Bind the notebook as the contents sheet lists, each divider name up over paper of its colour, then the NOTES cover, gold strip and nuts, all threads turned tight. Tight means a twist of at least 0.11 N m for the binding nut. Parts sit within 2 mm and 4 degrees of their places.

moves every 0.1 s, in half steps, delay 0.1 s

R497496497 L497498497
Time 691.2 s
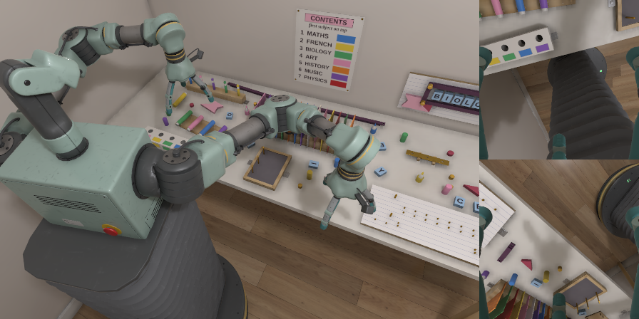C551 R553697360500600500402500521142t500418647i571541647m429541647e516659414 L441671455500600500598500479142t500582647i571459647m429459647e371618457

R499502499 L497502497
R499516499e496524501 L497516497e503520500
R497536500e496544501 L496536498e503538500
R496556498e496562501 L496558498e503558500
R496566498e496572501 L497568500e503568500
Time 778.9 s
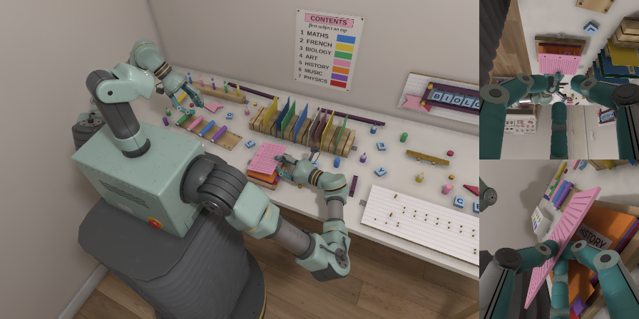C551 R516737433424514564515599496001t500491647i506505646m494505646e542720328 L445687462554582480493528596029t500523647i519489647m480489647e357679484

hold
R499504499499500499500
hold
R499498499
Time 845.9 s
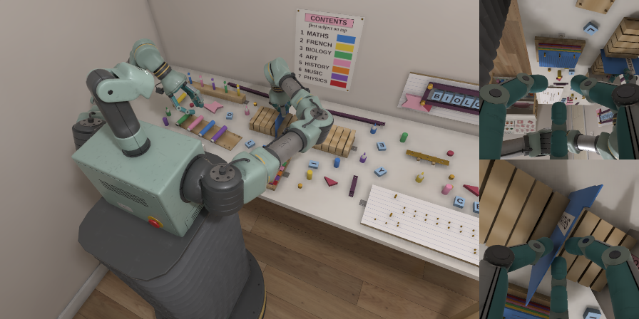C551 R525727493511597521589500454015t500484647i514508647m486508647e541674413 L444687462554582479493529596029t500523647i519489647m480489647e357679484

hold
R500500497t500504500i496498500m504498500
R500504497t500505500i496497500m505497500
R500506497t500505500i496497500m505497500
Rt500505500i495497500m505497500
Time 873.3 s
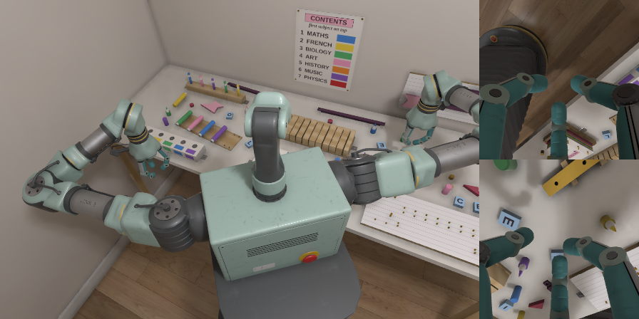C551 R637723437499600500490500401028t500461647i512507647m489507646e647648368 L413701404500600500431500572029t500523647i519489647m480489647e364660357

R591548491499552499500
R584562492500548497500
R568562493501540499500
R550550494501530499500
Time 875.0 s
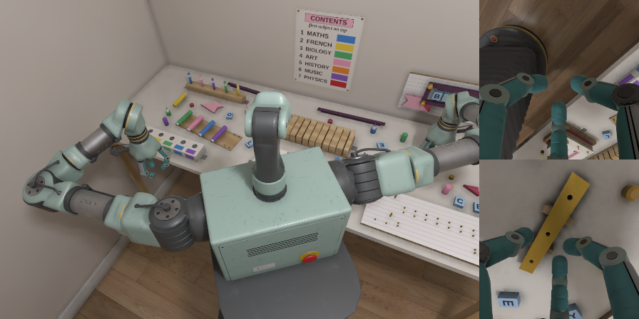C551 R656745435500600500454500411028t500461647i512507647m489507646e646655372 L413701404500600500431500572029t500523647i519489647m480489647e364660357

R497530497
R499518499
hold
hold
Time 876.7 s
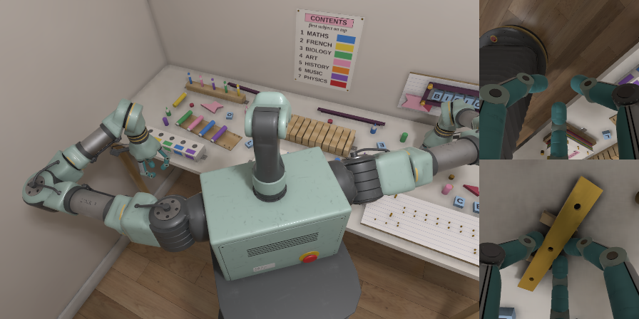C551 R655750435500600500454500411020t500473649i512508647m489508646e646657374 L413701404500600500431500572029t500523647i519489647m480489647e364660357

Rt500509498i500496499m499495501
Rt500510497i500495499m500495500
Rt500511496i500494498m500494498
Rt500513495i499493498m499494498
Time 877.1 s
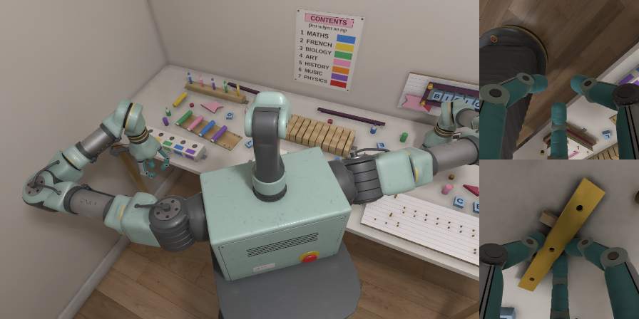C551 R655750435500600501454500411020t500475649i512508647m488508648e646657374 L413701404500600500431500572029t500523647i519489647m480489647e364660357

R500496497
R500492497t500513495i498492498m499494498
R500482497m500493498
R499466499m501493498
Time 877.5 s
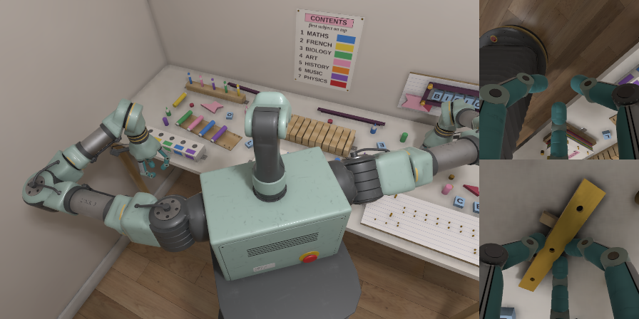C551 R656750435500600500454500411019t500475649i511508647m488508647e646657374 L413701404500600500431500572029t500523647i519489647m480489647e364660357

R496440498m502492498
R490416498500498500500
R473394498500494500500
R449382499500486500500
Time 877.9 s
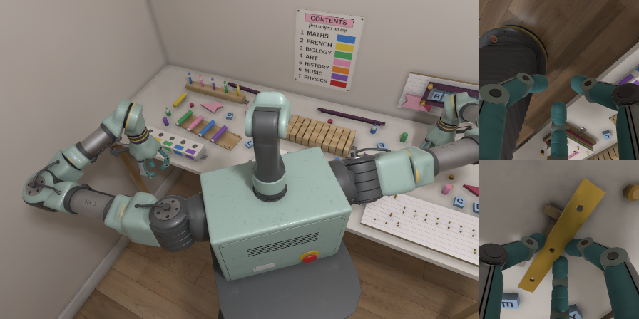C551 R654740435500600500455500411019t500475649i511508647m488508647e646652371 L413701404500600500431500572029t500523647i519489647m480489647e364660357

R421386501500478500500
R394402501500470500500
R373432502500464500500e500500500
R360460503500460500500
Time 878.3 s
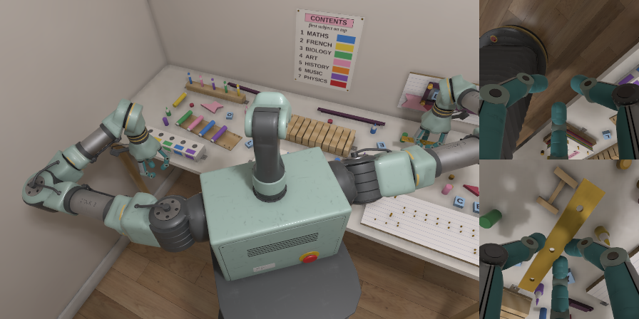C551 R641724436500600501467501405019t500475649i511508647m488508647e647647368 L413701404500600500431500572029t500523647i519489647m480489647e364660357

R353482502500458500500
R350492501500456500500
R349496503500456500500
R347496501500456500500
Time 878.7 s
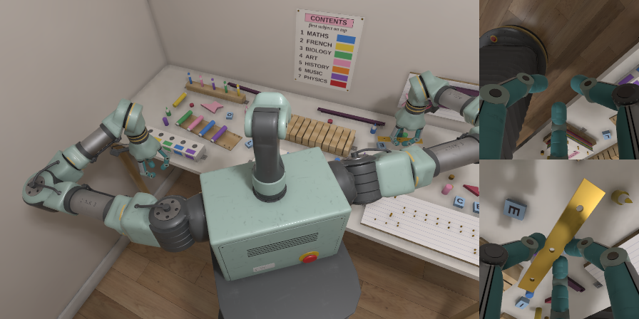C551 R618722437500600500490500401019t500475649i511508647m488508647e646653373 L413701404500600500431500572029t500523647i519489647m480489647e364660357

R347496501500456500500
R347496504501456501500
R347496504501456501500
R347498504500456500500e445574610
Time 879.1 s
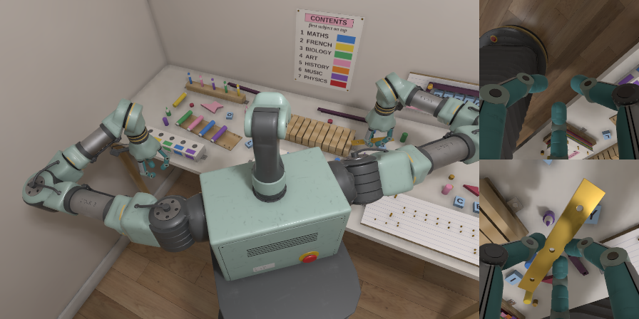C551 R595722438500600501513501401019t500475649i511508647m488508647e642664385 L413701404500600500431500572029t500523647i519489647m480489647e364660357

R349496503500456500500e429570617
R349496503500456500500e416560621
R347496501499456501500e409550619
R347498501499456501500e398542619
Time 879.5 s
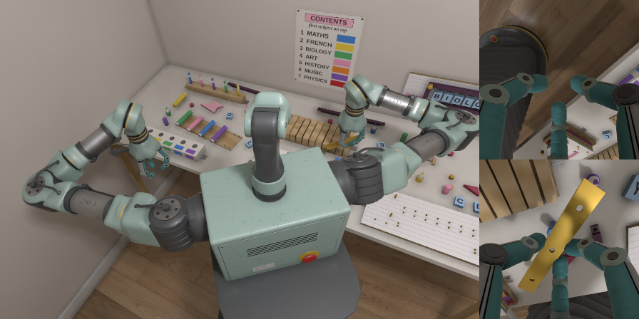C551 R572722439500600500535500407019t500475649i511508647m488508647e631674403 L413701404500600500431500572029t500523647i519489647m480489647e364660357

R347498501500456500500e389534616
R349496503500456500500
R349496503501456501500
R349496503500458500500e370498598
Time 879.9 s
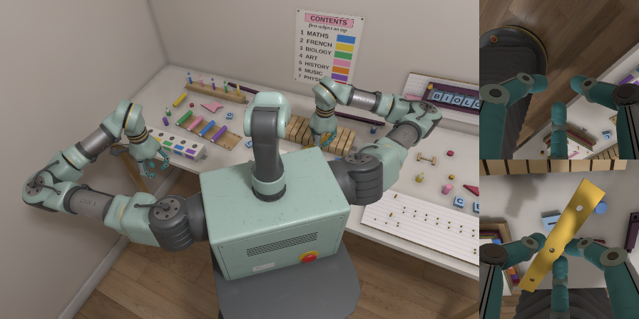C551 R549722440500600500556500417019t500475649i511508647m488508647e614679420 L413701404500600500431500572029t500523647i519489647m480489647e364660357

R349498503501458501500
R349496503500456500500
R349498503501456501500
R350502501500456500500
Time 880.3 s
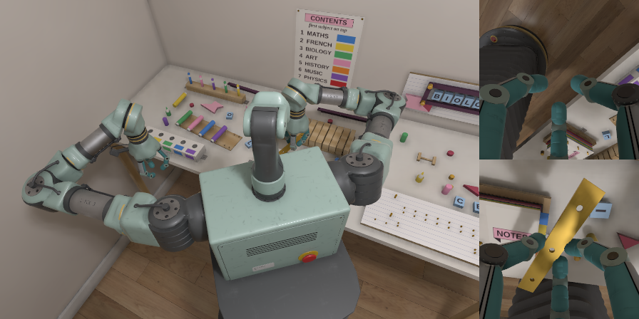C551 R525722441500600500574500432019t500475649i511508647m488508647e594677433 L413701404500600500431500572029t500523647i519489647m480489647e364660357

R356514502500458500500
R364528502500460500500
R392542500501468501500
R424548501501478501500
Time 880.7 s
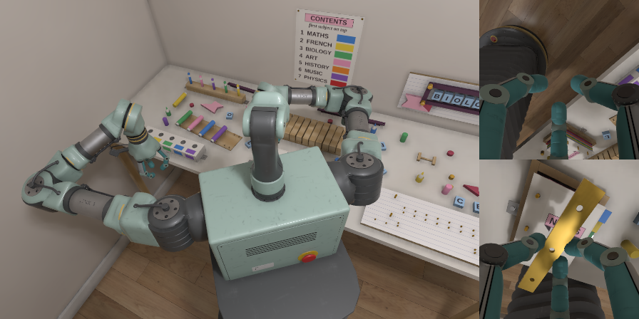C551 R504726442501600500586499449019t500475649i511508647m488508647e573678440 L412701404501600500431500572029t500523647i519489647m480489647e364660357

R458546499
R482538498501494501500e482516498
R496526498
hold
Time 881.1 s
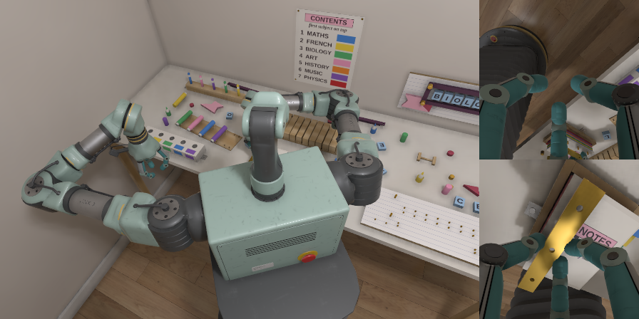C551 R498733442500600500589500454019t500475649i511508647m488508647e568681440 L413701404501600500431500572029t500523647i519489647m480489647e364660357

hold
hold
hold
hold
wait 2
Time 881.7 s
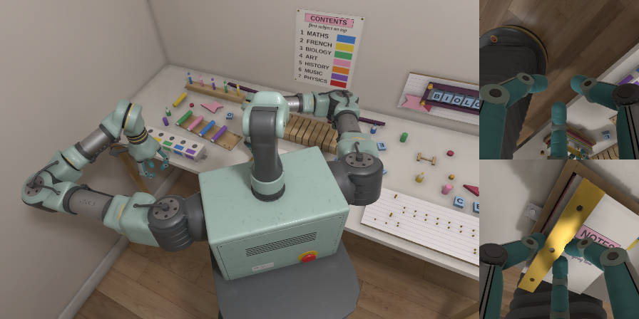C551 R498733442500600500589500454019t500475649i511508647m488508647e568681440 L412701404501600500431500572029t500523647i519489647m480489647e364660357

R504496499
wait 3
R503504497
R503510497501498501500
R502514496
R503512497
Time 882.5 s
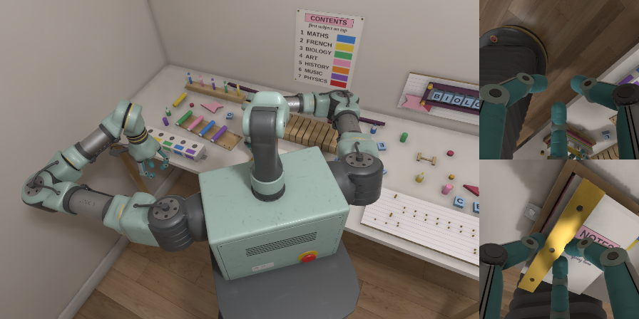C551 R498734442500600501589500455019t500475649i511508647m488508647e569682439 L412701404501600500431500572029t500523647i519489647m480489647e364660357

R501510499
R501508499
R501508499
R503508497
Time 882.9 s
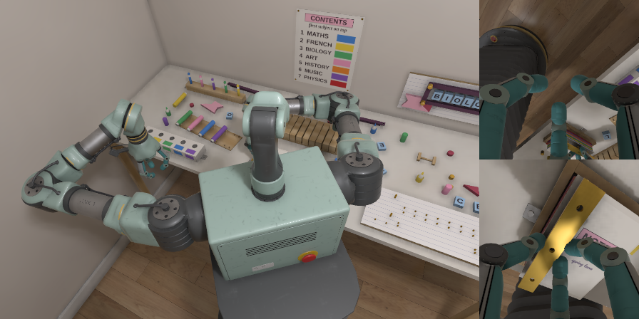C551 R498736442500600501589501455019t500475649i511508647m488508647e569683439 L412701404501600500431500572029t500523647i519489647m480489647e364660357

R503508497
R503506497
hold
hold
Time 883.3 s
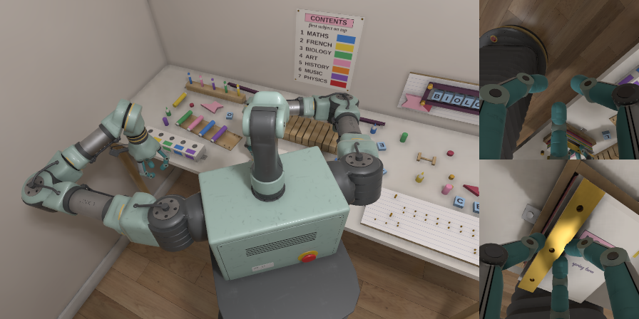C551 R498738442500600501589501455019t500475649i511508647m488508647e569684439 L412701404501600500431500572029t500523647i519489647m480489647e364660357

R501500499
hold
hold
hold
Rt500510497i498495499m502495499
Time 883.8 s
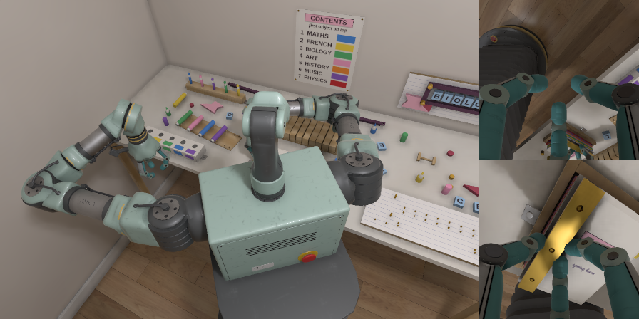C551 R498738442500600501589501455019t500475649i511508647m488508647e569684439 L412701404501600500431500572029t500523647i519489647m480489647e364660357

Rt500503499i500498500m500498500
Rt500499500i501500500m499500500
Rt500498500i502501500m498501500
Rt500497500i503502500m496502500
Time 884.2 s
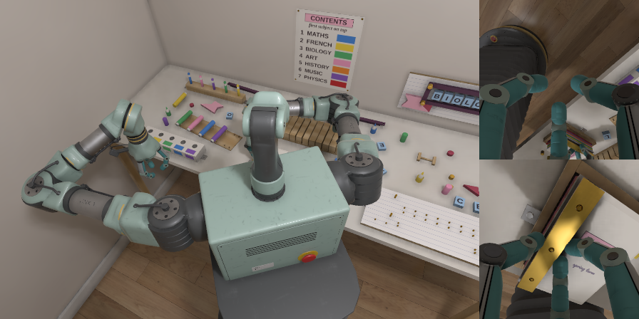C551 R498738442500600501589501455022t500473649i512509647m488509647e569684439 L412701404501600500431500572029t500523647i519489647m480489647e364660357

Rt500497499i504502500m495502500
Rt500493498i514507500m486507500
Rt500498498i512505500m488506500
Rt500501499m492504500
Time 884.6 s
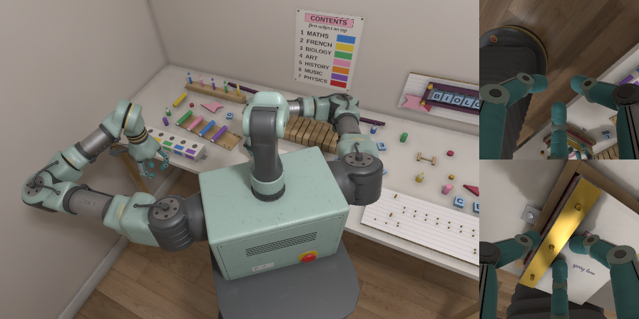C551 R498738442500600501589501455040t500467647i522514647m478514647e569684439 L412701404501600500431500572029t500523647i519489647m480489647e364660357

Ri503501500
R503494497
R503478497m499500500
R506458500500502500500
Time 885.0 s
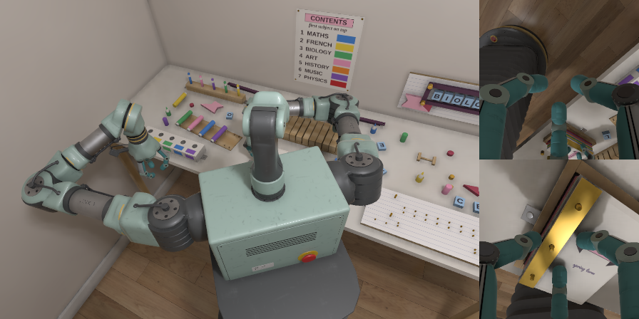C551 R498738442500600501589501455043t500470647i525515647m475515647e569684439 L412701404501600500431500572029t500523647i519489647m480489647e364660357

R518434510500508500500
R536420524500518500500
R560422540500530500500
R581436553500540500500
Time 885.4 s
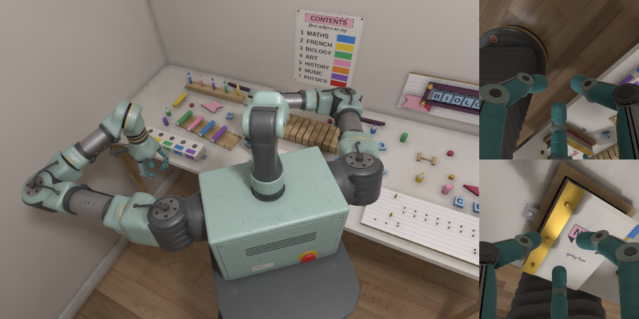C551 R502727445500600501586501449043t500470647i525515647m474515647e572677440 L412701404501600500431500572029t500523647i519489647m480489647e364660357

R593458563500546500500
R600476568500550500500e577490482
R601488569500550500500e576500478
R601494569500550500500
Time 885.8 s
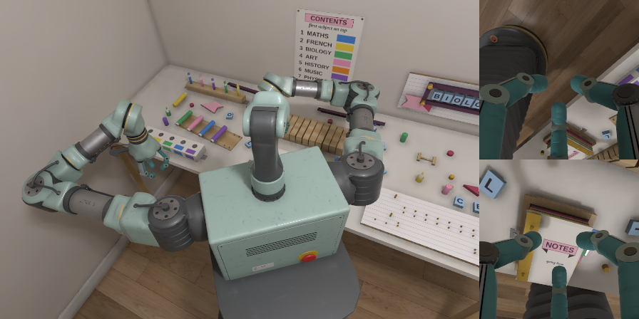C551 R516722455500600501571501429043t500470647i525515647m474515647e584674438 L413701404501600500431500573029t500523647i519489647m480489647e364660357

R601496569500550500500
R601498569500552500500
R601498569500552500500
R601498569500552500500
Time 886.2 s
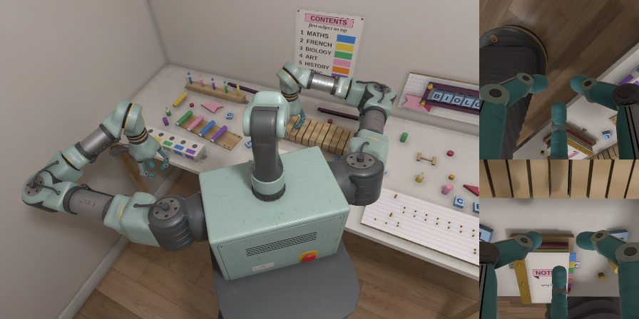C551 R532722466500600500549500413043t500470647i525515647m474515647e594673434 L413701404501600500431500572029t500523647i519489647m480489647e364660357

R601498569500550500500
R600498568500550500500
R599498569500550500500
R600498571501552499500
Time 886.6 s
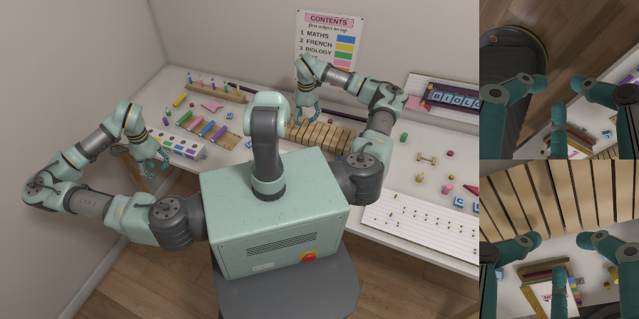C551 R547722476500600500524500403043t500470647i525515647m474515647e601672431 L413701404501600500431500572029t500523647i519489647m480489647e364660357

R600498571501550499500
R601500569501550499500
R600514568500550500500
R596532566500550500500
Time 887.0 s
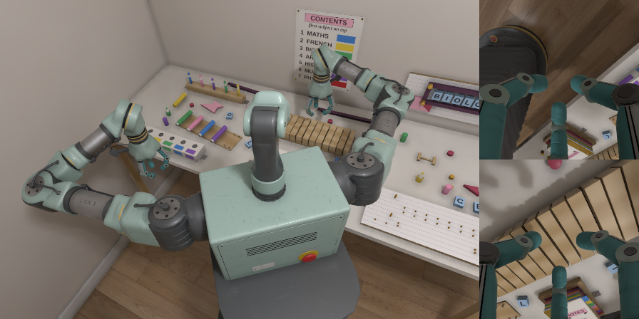C551 R562723487500600500497500400043t500470647i525515647m474515647e603671430 L413701404501600500431500572029t500523647i519489647m480489647e364660357

R586556559500544500500e480530505
R574568549501538499500e476542504
R556566536501528499500e474538505
R542552524501520499500
